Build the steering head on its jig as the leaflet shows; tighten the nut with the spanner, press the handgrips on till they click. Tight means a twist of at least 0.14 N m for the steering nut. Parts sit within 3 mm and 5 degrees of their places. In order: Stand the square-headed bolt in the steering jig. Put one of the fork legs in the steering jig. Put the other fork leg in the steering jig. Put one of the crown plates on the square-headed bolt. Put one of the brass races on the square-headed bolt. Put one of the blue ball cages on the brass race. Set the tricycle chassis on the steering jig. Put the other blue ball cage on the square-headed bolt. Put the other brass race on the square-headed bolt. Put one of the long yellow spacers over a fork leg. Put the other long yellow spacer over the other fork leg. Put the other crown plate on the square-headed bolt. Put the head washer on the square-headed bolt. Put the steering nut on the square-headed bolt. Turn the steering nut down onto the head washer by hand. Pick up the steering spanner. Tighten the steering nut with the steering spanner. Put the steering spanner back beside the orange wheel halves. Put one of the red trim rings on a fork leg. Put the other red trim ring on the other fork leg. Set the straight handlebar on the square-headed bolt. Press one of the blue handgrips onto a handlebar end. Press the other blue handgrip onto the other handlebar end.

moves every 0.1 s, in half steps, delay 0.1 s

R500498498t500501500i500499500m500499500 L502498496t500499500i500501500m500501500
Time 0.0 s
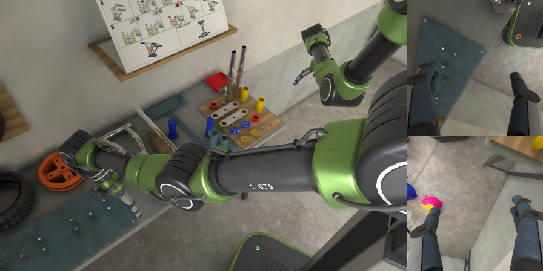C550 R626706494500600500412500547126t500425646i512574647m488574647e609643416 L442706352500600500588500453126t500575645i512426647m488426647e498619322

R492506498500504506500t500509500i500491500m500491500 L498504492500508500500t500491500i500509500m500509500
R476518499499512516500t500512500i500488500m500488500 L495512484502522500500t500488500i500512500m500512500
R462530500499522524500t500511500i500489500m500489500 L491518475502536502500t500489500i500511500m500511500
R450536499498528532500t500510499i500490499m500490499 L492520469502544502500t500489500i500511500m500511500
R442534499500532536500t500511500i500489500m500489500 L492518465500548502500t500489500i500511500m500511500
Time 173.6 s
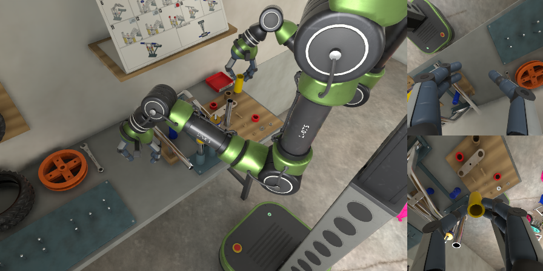C550 R538668462500600501599500516023t500480645i512520647m488520647e626651430 L459681378500600500400500493049t500534646i512468647m488468646e554652350

R466414398
R464424394500498500500
R464442394500496500500
R466462402500496500500
R476492429500496500500
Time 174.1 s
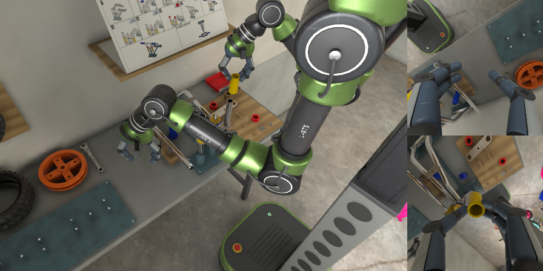C550 R530653441500600502598500518023t500480645i512520647m488520647e616650431 L459681378500600500400500493049t500534646i512468647m488468646e554652350

R488514457
R497518482
hold
hold
hold
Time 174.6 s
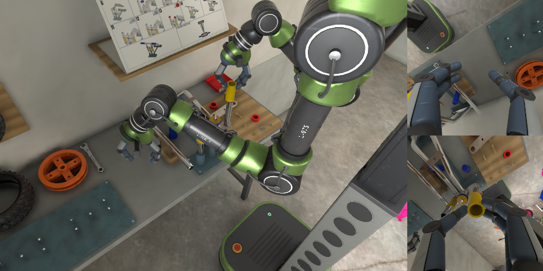C550 R528654434500600502598499519023t500480645i512520647m488520647e614650429 L459681378500600500400500493049t500534646i512468647m488468646e554652350

hold
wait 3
R504498502
hold
hold
hold
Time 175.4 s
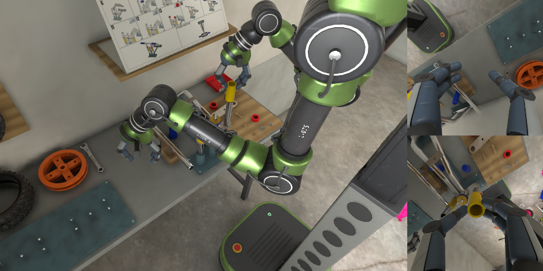C550 R528655434500600502598500519023t500480645i512520647m488520647e614650429 L459681378500600500400500493049t500534646i512468647m488468646e554652350

R504504498500500498500
R506508498
hold
R504504498
R502506498
R502510498
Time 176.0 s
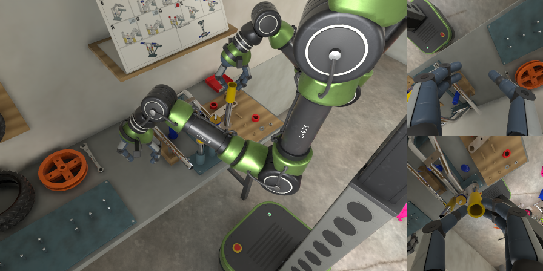C550 R528656434501600502598499519023t500480645i512520647m488520647e615650429 L459681378500600500400500493049t500534646i512468647m488468646e554652350

R502512500
R504512500
R504508500
hold
hold
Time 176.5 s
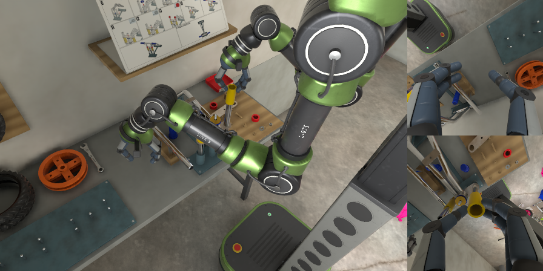C550 R528658434501600502598498519023t500480645i512520647m488520647e616650429 L459681378500600500400500493049t500534646i512468647m488468646e554652350

hold
R502518500
R502538500
R504564500
R504580500
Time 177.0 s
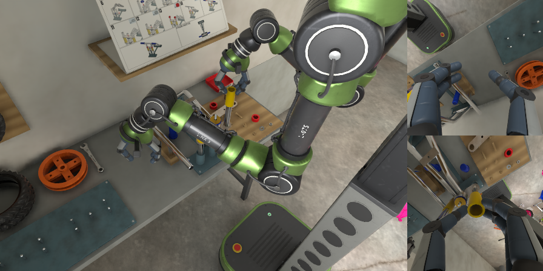C550 R528662434501600502598498519023t500480645i512520647m488520647e617650429 L459681378500600500400500493049t500534646i512468647m488468646e554652350

R504590500
R504594498
R504590498
R504580498
R502562500
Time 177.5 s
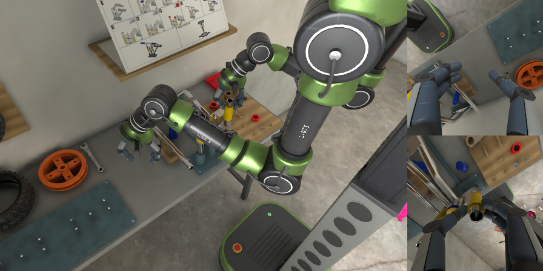C550 R528680434501600502598498519023t500480645i512520647m488520647e625651428 L459681378500600500400500493049t500534646i512468647m488468646e554652350

R502544500t500506499i500494498m500495499
R502524500t500502499i500498499m500498499
Rt500499500i500501500m500501500
Rt500498500i500502500m500502500
Rt500497500i500503500m500503500
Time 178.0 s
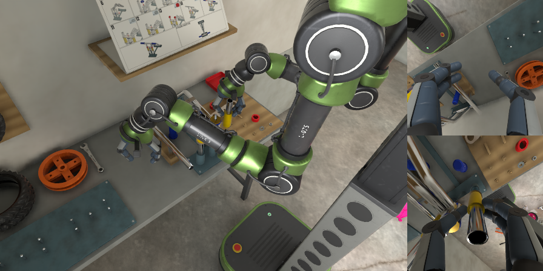C550 R528687434501600502598498519025t500478645i512521647m488521647e628651427 L459681378500600500400500493049t500534646i512468647m488468646e554652350

Rt500496500i500504500m500504500
Ri500504500m500504500
hold
hold
hold
R502476498 L513494521500504500500
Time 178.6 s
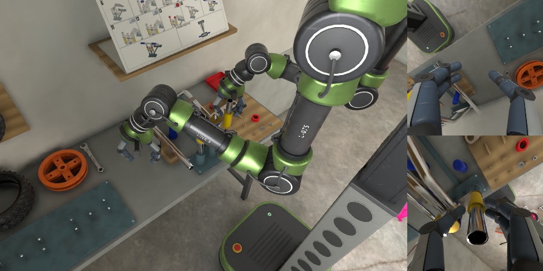C550 R528687434501600502598499519034t500474645i512526647m488525647e628651427 L459681378500600500400500493049t500534646i512468647m488468646e554652350

R502452498 L524488543500508500500
R502418500 L540480576500512502500
R506400502 L550476599500516502500
R523396519500492500500 L561478616500520502500
R544414537498484500500 L567480622502520502500
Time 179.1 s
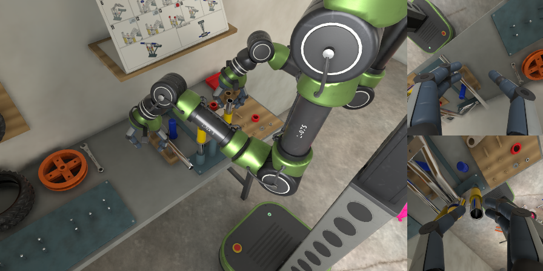C550 R528675434501600502598499519034t500474645i512526647m488526647e625651428 L465678390499600500400499500049t500534646i512468647m488468646e554652350

R571456550498474500500 L571486622502522500500
R593500555500466502500 L573490622502522500500
R605540554500462502500 L577496621500522500500
R607562548502460502500 L579502619500522500500
R606574542502460502500 L579508617500524500500
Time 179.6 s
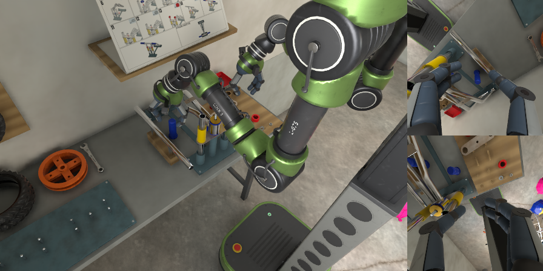C550 R544671444499600502592500539034t500474645i512526647m488526647e633652427 L479677415498600500401498515049t500534646i512468647m488468646e552652351

R602582538502460500500 L580514615500524500500
R600586536502462500500 L582522613500524500500
R600586534502462498500 L582530611500524500500
R600586536500462498500 L582538607500526500500
R600584536500462498500 L582544605500526498500
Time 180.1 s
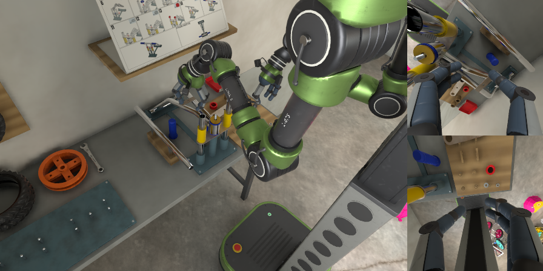C550 R564688452498600502578500562034t500474645i512526647m488526647e649650417 L496681439497600499405498532049t500534646i512468647m488468646e549651358

R598578538498464498500 L582550601500526498500
R592568535498466498500 L580556599502526498500
R574552530498472498500 L581564595502528498500
R555536521498480496500 L579570591502528498500
R533520512 L575578586500530498500
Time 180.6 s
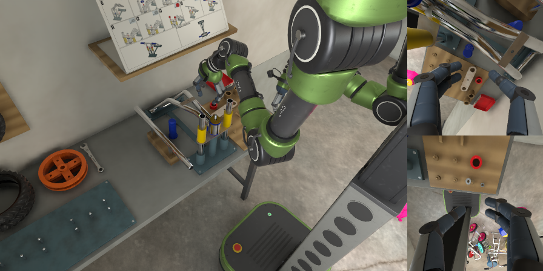C550 R583702460499600500561501579034t500474645i512526647m488526647e649648407 L512692459498600499413499549049t500534646i512468647m488468646e549650367

L571584584500530498500
R506502500500498498500 L567590582502530496500
L564592578502530496500
L558594573502530496500
L548592565502530498500
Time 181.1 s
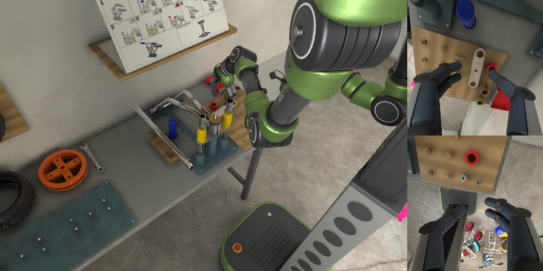C550 R586704461500600500559500581034t500474645i512526647m488526647e648648407 L526710477499600499425500566049t500534646i512468647m488468646e550647379

L537576550504524498500
L526556536504518498500
L515532519
L506516508502506498500
hold
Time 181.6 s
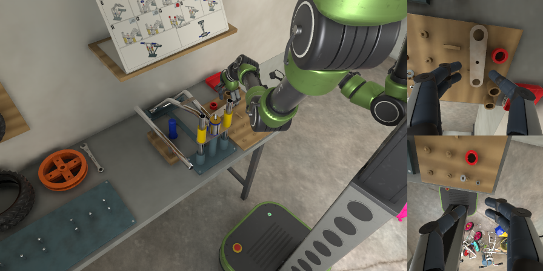C550 R586704461500600500559500581034t500474645i512526647m488526647e648648407 L533723486500600500435500576049t500534646i512468647m488468646e550643389

hold
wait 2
L500498496
hold
R498500498
hold
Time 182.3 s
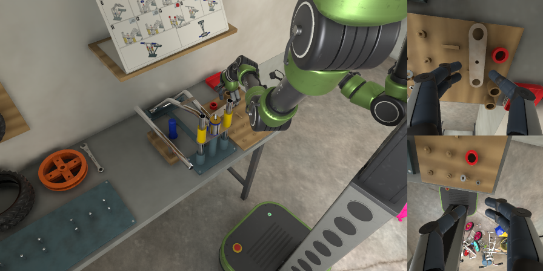C550 R586704461500600500559500581034t500474645i512526647m488526647e648648407 L533723486501600500436500576049t500534646i512468647m488468646e550643390

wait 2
Rt500499501
Rt500492503i500507502m500507502
Rt500477505i500522504m500522504
Rt500462502i500533502m500538502
Rt500462498i500540498m500539498
Rt500472495i500529496m500528496
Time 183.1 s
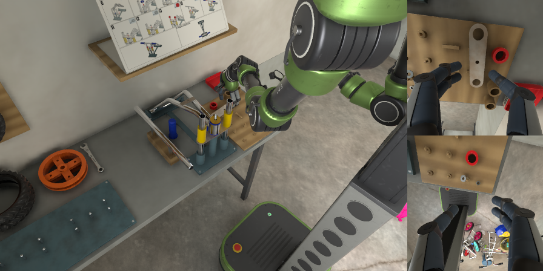C550 R585704461500600500559500581075t500453650i512545651m488546651e648648407 L533723486501600500436500576049t500534646i512468647m488468646e550643390

Rt500486496
Rm500506498
Ri500502499
Rt500504499i500497499m500497499 L500502498t500499500i500501500
Rt500512500i500489500m500488500 L498520498500496502500m500501500
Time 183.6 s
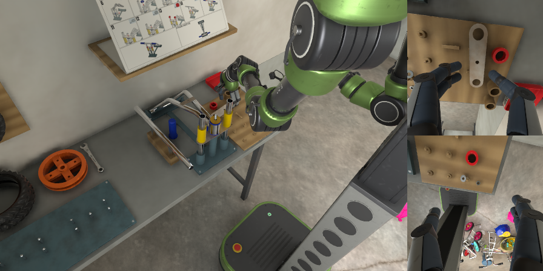C550 R585704461500600500559500581126t500425646i512573647m488574647e648648407 L533723486501600500436500576049t500534646i512468647m488468646e550643390

Ri500489500 L496540498500492502500
Rt500511500i500489500m500489500 L496550498500490502500
Rt500511499i500490499m500490499 L496552498t500495500i500505500m500504500
Rt500511499i500490499m500489499 L498544498m500505500
Rt500511500i500489500m500489500 L498538498t500494500i500505500
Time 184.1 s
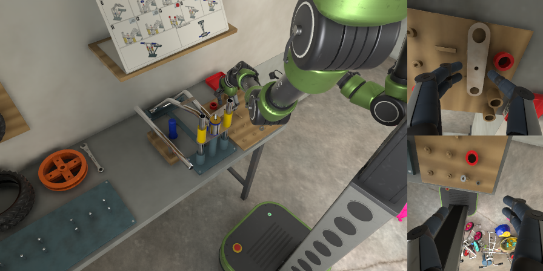C550 R585704461500600500559500581095t500443646i512556647m488556647e648648407 L532731486500600500432500573043t500531646i512470647m488470646e550641394

Rt500512497i500488498m500488497 L500524498t500494500i500505500m500505500
Rt500513492i500488494m500487493 Lt500499500i500505500m500505500
Rt500513487i500488489m500487488 L500504496i500501500
Rt500513487i500487486m500487487 Lt500496499i500502499m500501500
Rt500512491i500489490m500489491 Lt500490498i500505499m500504499
